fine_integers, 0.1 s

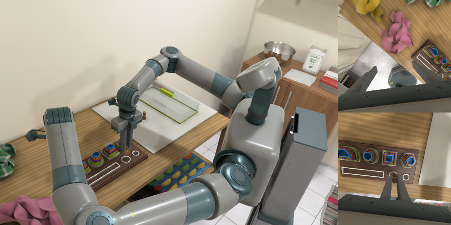R 533 -4 102, 0 -1 -100, -39 -92 1, 16. L 553 370 226, -1 0 -100, 48 -88 0, 128. Base. Camera 86 917 1023, 23 -78 -58, -93 -36 11
53339,-417,10188,30722,-6151,61,1634,55289,36971,22568,30440,7732,-111,12800,0,0,0

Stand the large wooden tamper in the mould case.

52675,420,8193,30787,-6147,39,0,55313,36914,22574,30450,7732,-105,12800,8,1,4
